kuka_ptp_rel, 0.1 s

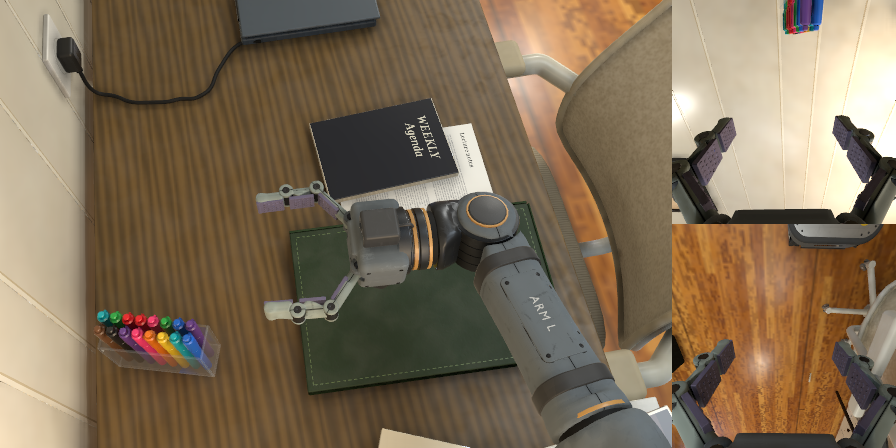R joints 0 0 116 0 -116 0, 423 -215 830, 0 0 -100, 0 100 0, 106. L joints -4 50 79 -43 -79 102, 423 741 970, 5 100 2, -100 5 0, 106. Torso joints 720. Camera 144 701 1587, 44 -6 -90, -17 -99 -2

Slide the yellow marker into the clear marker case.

END
